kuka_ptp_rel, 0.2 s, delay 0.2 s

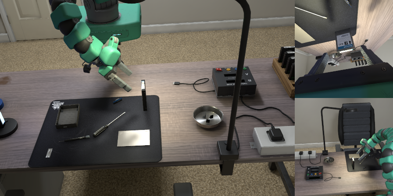R joints -37 14 34 15 -8 23 -103, 613 154 133, -1 64 -77, -100 -2 0, 92. Torso joints 269. Camera 1578 265 804, -78 -4 -62, 0 100 -6

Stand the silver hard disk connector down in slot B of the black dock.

PTP_REL {A1 3.28, A2 0.67, A3 -2.44, A4 1.15, A5 4.00, A6 -0.98, A7 -1.28}
